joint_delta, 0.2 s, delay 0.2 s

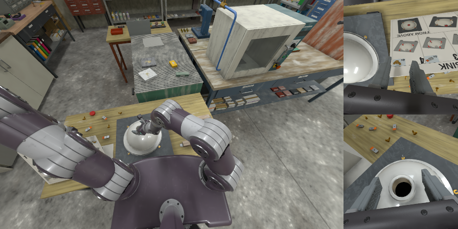R joints -45 37 53 74 162 34 7, 411 214 206, 41 65 -64, 84 -54 -1, 81. L joints 55 33 -7 123 0 30 -62, 266 485 325, 0 1 -100, 12 99 1, 39. Torso joints 919. Base. Head -4 56. Camera 13 -1 946, 55 -4 -83, -7 -100 0

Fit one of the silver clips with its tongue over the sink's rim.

R635500412559187475707500 L499500500500500500501500
